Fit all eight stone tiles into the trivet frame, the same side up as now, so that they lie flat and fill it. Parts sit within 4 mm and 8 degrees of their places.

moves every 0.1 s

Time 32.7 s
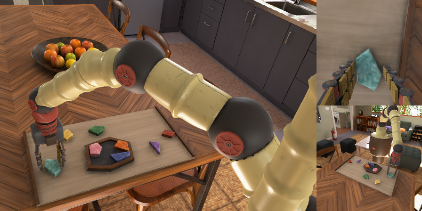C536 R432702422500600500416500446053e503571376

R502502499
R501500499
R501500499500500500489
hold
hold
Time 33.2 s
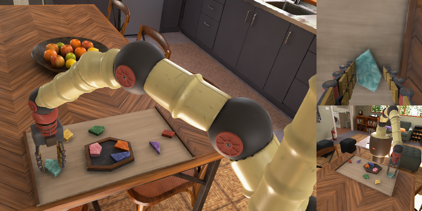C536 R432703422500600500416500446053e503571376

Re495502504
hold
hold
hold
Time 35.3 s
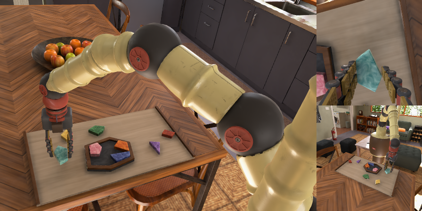C536 R441691429500600500402500481047e509562377

R537500527499543500500
R538499528500545500500
R539500528500546499500
R539500527500547499500
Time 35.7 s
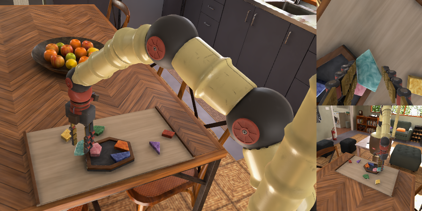C536 R457691441500600499412501547047e517559384

R539499527500547500500
R539499527501546500500
R535499525501541499500
R530500521500536499500
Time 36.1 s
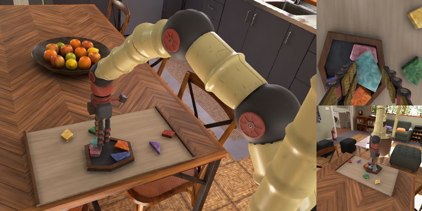C536 R472691452500600499457501590047e525557390

R522502515500527500500
R516504510500518500500
R509506505500509499500
R504507501
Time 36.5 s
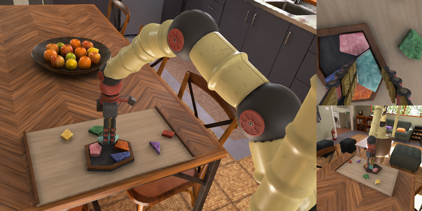C536 R477693456501600499479501598047e528558393

R501505499
hold
hold
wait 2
R501500499500501501500
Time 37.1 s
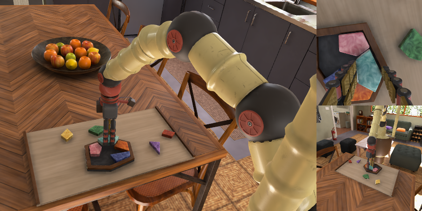C536 R477694456501600499479501598047e528558393

R500502499
R501503499500501501500
R501505499
R501505500
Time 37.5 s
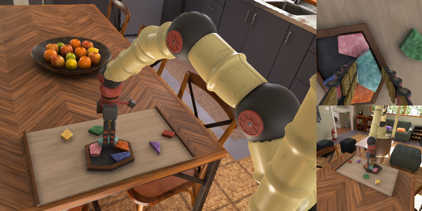C536 R477695456500600499481501598047e528559393

R501505500
R501505499
R501506499
R501506499
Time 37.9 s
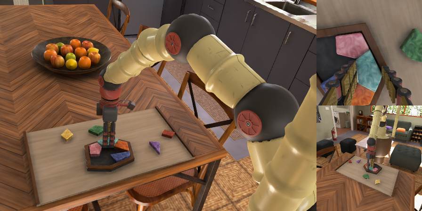C536 R477698456500600499481501598047e527560394

R501505499
R501504499500500500510
R501502499501500500506
hold
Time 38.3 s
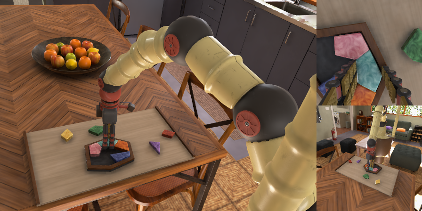C536 R477700456500600500480500598047e527561394

hold
hold
hold
hold
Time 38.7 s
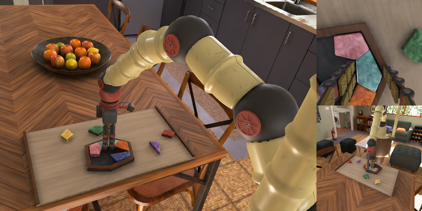C536 R477700456500600500480500598053e527561394

hold
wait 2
R502496499
R501490500500500500508
R497485505500495500500
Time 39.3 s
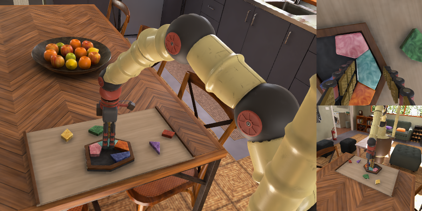C536 R477697456500600500480500598053e527560394

R493485511500488500500
R487491520500478500500
R481497528500470499500
R477500534500465500500
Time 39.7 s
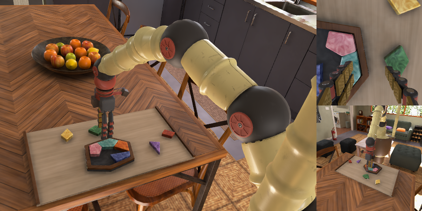C536 R470693466501600499447501585061e525565397

R477500533500465500500
R482500526500471500500
R488501517501480501500
R495504508501490501500
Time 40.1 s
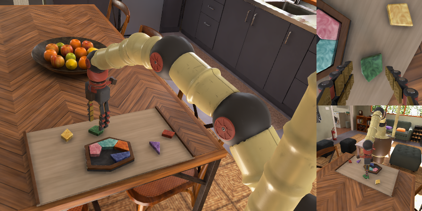C536 R462694477501600499419501559061e521577403

R499505502
R500504500501499501500
hold
hold
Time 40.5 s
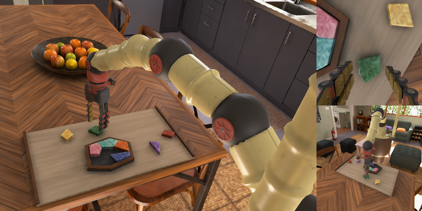C536 R462695477500600499418500557061e521578404

hold
R502504499
R502507500500501500493
R501513500
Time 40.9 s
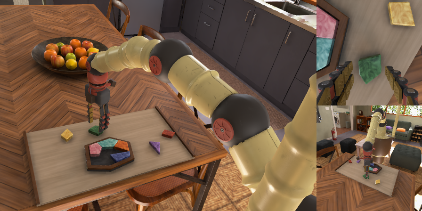C536 R462697477500600499419501558061e520579404

R500516500500500500500
R501515499
R501510499
hold
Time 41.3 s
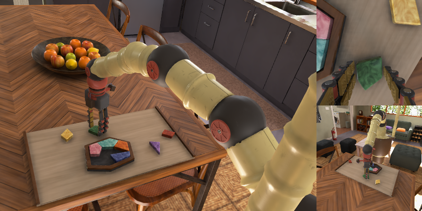C536 R462703477500600499419501558054e520583405

hold
R501499499500500500488
hold
hold
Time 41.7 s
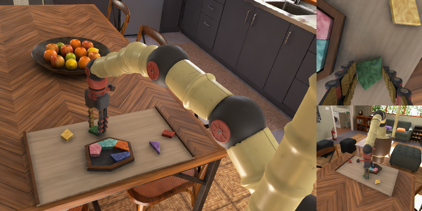C536 R462703477501600499419501558047e519584405

hold
hold
R502501499501500500493
R502501499501500500504
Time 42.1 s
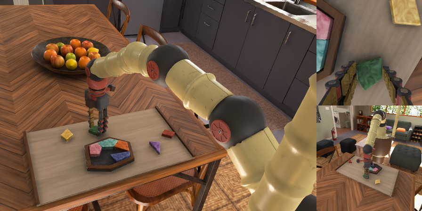C536 R462703477500600500419501558047e519583405

R501501499500500500500
hold
hold
hold
hold
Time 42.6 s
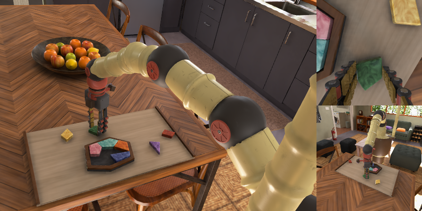C536 R462703477501600499419501558047e519584405

R502496499
R502491499
R502481497500501500500
R503475493500503500500
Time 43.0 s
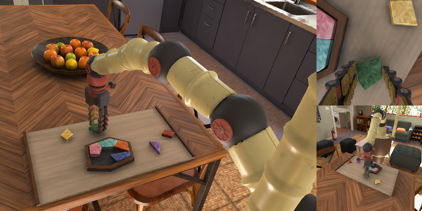C536 R462698477501600499419501559047e520581404

R507476483500509500500
R511482473500515500500
R516490461500521500500
R519496452499526500500
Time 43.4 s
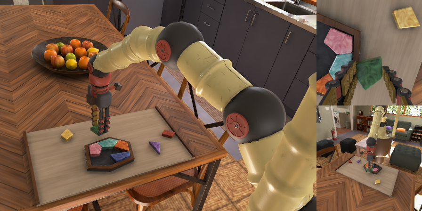C536 R467691464500600500436500577047e523566397

R522500446499530500500
R522500445499531500500
R520500448499528499500
R517500456499524499500
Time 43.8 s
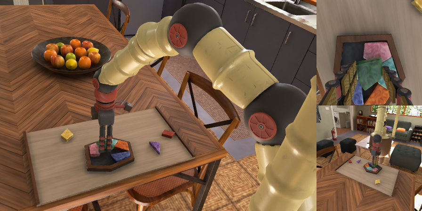C536 R475691441500600501474499597047e528552385

R513502468499518500500
R510504479499512500500
R505506489499506500500
R502508495
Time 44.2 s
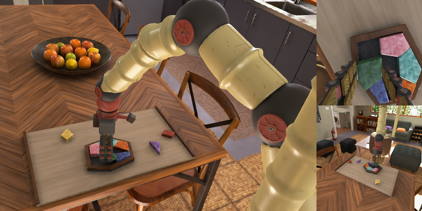C536 R478693433500600500490500599047e529548381

hold
R501501499500500500500
Re496500505
hold
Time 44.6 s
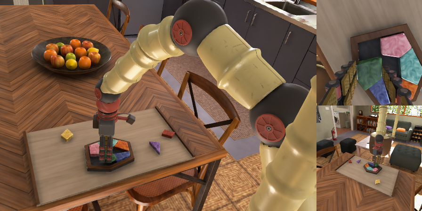C536 R478694433501600500490500599047e528549381

hold
R501500500
R501501500
R502503500
R502504499
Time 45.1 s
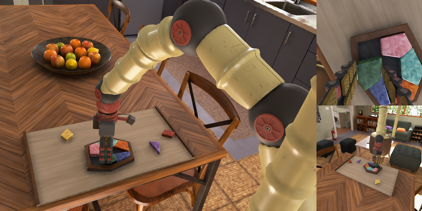C536 R479695433501600500490500599047e528549382

R501505499
R501505499
R501505500
R501505500
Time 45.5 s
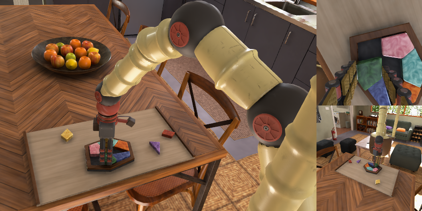C536 R479697433500600500490500599047e527550382

R501506499
R502506498
R502506498499500500510
R502505498499500500506
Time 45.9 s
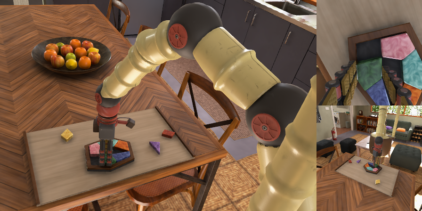C536 R478699434500600499490501599047e527552383

R502503498
hold
hold
hold
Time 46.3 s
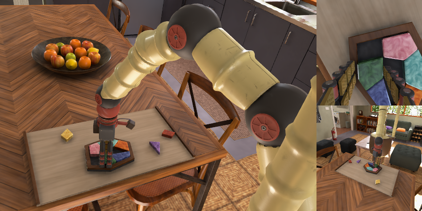C536 R479699433500600499490501599053e527552384

hold
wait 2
R501495499
R502490500500500500497
R508486503500504500500
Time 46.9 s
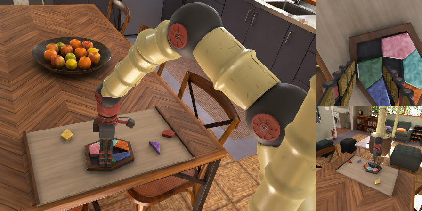C536 R479697433500600499490501599053e527551383

R516486508500509500500
R526491516500516500500
R536496522500522500500
R547501528500528500500
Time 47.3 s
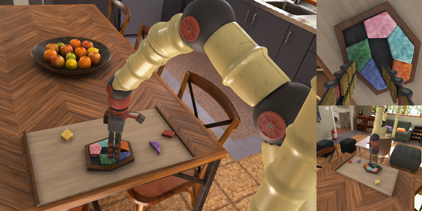C536 R489693439500600499512501599050e534548385

R553500532500532500500
R556500533500533499500
R555500532501533499500
R551501530501531499500
